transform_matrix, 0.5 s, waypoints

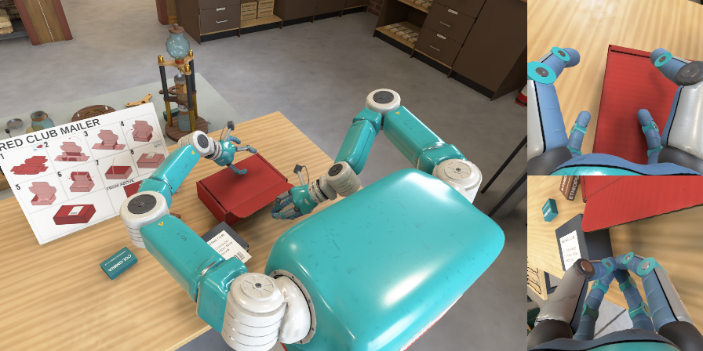R 314 17 120, 40 59 -70, -66 -34 -67, 0, tips 0 -5 123, 9 0 124, 0 6 124, -9 0 123. L 571 -21 109, 8 -78 -62, -52 -56 65, 93, tips 0 53 123, 53 0 123, 0 -53 123, -48 0 123. Base. Camera -119 420 861, 55 -43 -71, -55 -83 8
right matrix: 0.638 -0.659 0.398 0.314 -0.727 -0.345 0.594 0.017 -0.255 -0.668 -0.699 0.120; gripper: 0.000; thumb: 0.000 -0.005 0.123; index: 0.009 0.000 0.124; middle: 0.000 0.006 0.124; ring: -0.009 0.000 0.123
left matrix: 0.853 -0.516 0.075 0.571 -0.270 -0.561 -0.783 -0.021 0.446 0.647 -0.618 0.109; gripper: 0.093; thumb: 0.000 0.053 0.123; index: 0.053 0.000 0.123; middle: 0.000 -0.053 0.123; ring: -0.048 0.000 0.123
base: 0.000 0.000 0.000

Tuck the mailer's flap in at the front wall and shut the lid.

right matrix: 0.652 -0.654 0.383 0.328 -0.714 -0.360 0.601 0.016 -0.255 -0.666 -0.701 0.126; thumb: 0.000 -0.001 0.121; index: 0.003 0.000 0.121; middle: 0.000 -0.001 0.120; ring: -0.003 0.000 0.121
left matrix: 0.889 -0.447 0.097 0.570 -0.211 -0.589 -0.780 -0.016 0.406 0.673 -0.618 0.106; index: 0.054 0.000 0.123; middle: 0.000 -0.053 0.124; ring: -0.069 0.000 0.120
